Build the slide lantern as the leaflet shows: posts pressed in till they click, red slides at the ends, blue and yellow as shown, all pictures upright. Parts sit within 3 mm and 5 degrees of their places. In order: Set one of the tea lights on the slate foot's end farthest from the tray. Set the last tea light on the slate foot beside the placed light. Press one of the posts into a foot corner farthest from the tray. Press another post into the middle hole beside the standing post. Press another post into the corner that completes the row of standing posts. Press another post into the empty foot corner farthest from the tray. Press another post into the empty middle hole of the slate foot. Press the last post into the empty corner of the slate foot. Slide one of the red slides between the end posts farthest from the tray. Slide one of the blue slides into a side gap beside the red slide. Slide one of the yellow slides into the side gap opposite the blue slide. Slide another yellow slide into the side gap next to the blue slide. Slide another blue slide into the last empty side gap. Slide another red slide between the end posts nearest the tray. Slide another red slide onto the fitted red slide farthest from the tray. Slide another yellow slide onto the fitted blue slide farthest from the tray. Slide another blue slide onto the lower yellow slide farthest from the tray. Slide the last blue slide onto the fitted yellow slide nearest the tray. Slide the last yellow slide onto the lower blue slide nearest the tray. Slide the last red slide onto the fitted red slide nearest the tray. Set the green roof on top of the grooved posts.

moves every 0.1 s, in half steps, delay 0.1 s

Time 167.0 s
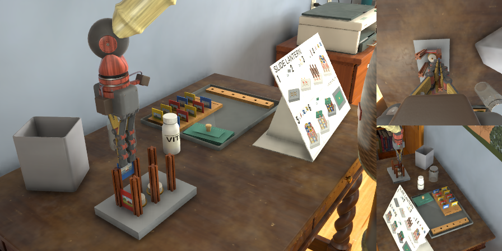C527 R457620451500600501422500563002e546493461

hold
R504496502500500500514
hold
hold
hold
hold
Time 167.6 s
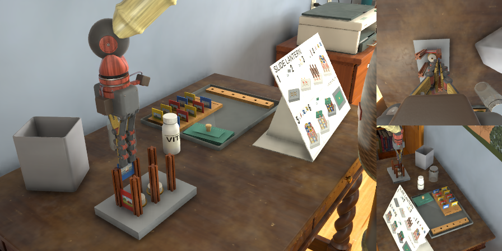C527 R457620451500600501422500563006e546493461

hold
hold
hold
R504480505
R505464512500502500500
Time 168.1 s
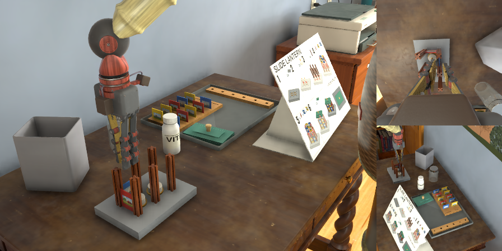C527 R458620451500600501422500563020e546493461

R512458539498512501500
R523466570500522500500
R529478593500528500500
R530488603500530500500
R533496606500532500500
